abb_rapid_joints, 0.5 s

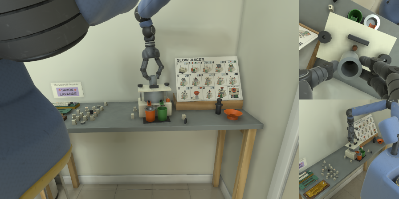R joints 118 29 -125 92 -73 22 23, 843 -231 233, -1 -6 -100, -58 82 -4, 39, tips 0 -32 177, 15 30 177, -15 30 178. Torso joints 725. Base. Camera -116 -451 426, 91 24 -33, 24 -97 -4
MoveAbsJ [118.3,29.0,-124.9,91.6,-72.7,22.4,22.8], vmax, fine, tool0;
g_MoveTo 38.9;
Set_thumb [0.0,-31.6,176.7];
Set_index [15.2,29.6,177.3];
Set_middle [-15.2,29.9,178.3];
Set_torso [725.0];
Set_base [0.0,0.0,0.0];

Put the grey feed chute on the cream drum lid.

MoveAbsJ [118.1,28.8,-124.9,91.3,-72.7,22.5,22.7], vmax, fine, tool0;
g_MoveTo 23.9;
Set_thumb [0.0,-16.8,171.8];
Set_index [15.2,18.8,175.0];
Set_middle [-15.2,17.9,175.4];
